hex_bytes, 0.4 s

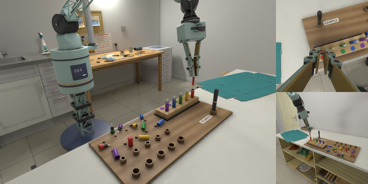R 280 253 833, 7 97 -25, -96 0 -28, 9. Base. Camera 440, -2 39 92, 100 5 0

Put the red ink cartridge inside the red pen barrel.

7AF80B92F800800800F38800800800
